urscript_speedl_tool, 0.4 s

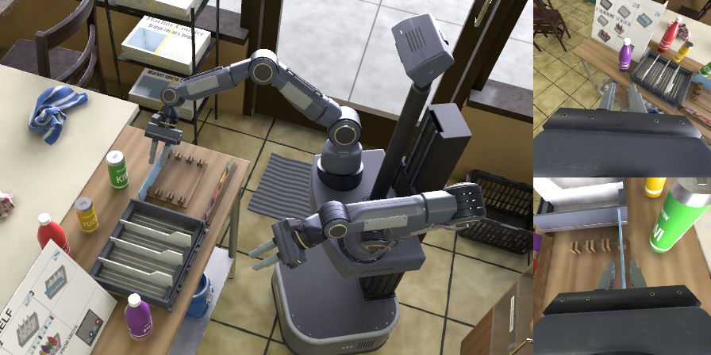R -244 1490 1206, -21 71 -67, -95 0 30, 26. L 74 1246 711, -79 58 -20, -24 0 97, 24. Base. Camera 2383, 6 79 61, 100 -8 0

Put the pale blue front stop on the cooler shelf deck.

speedl(in_tool([-0.002, -0.002, 0.013, 0.00, 0.00, 0.00]), a=5) # right
rq_move(194) # right
speedl(in_tool([0.000, 0.000, 0.000, 0.00, 0.00, 0.00]), a=5) # left
rq_move(199) # left
set_base([0.000, 0.000, 0.000])
